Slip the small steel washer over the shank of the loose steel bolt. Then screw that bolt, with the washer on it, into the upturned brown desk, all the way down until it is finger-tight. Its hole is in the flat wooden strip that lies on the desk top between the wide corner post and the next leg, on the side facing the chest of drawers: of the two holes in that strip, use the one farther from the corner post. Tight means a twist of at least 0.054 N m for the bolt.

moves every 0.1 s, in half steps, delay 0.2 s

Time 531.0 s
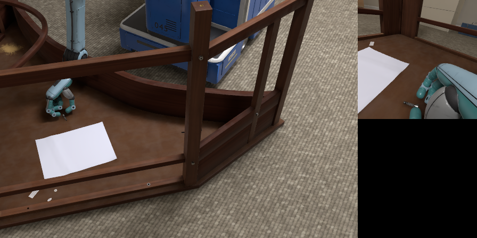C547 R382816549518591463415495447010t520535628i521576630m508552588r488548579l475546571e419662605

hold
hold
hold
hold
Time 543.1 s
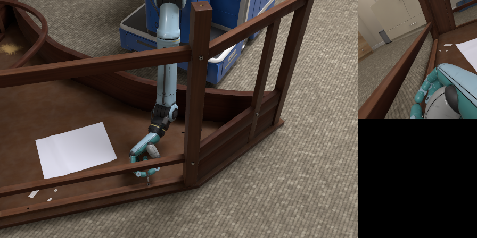C547 R477804461524553418403505475000t521542628i522565630m508552585r488548576l475547569e496676561

hold
hold
hold
R498500504
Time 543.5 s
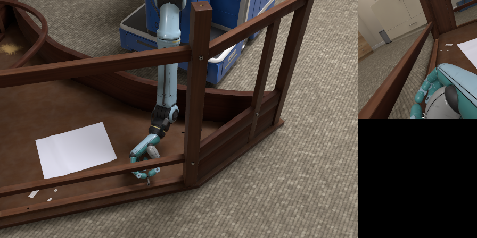C547 R478804460524553418403505475000t521542628i522565630m508552585r488548576l475547569e496677561

R498500507
R497500510
R497500510
hold
hold
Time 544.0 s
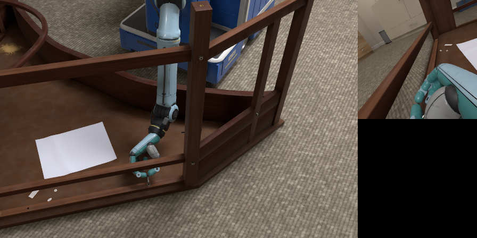C547 R477804461524553418403505475000t521542628i522565630m508552585r488548576l475547569e496677561

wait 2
R502500499
R502500496
R502500493
R504500492
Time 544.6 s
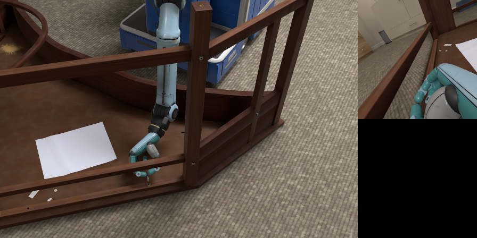C547 R477804462524553418403505475000t521542628i522565630m508552585r488548576l475547569e496676561

R504502492
R502502493
R501502494
R500502497
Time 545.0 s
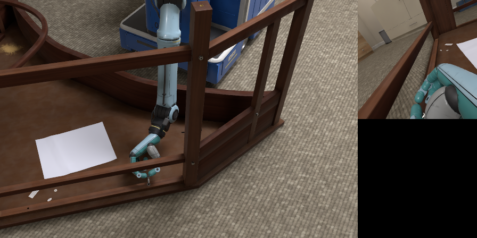C547 R478805460524553418403505475000t521542628i522565630m508552585r488548576l475547569e496677561

hold
hold
hold
R500502500
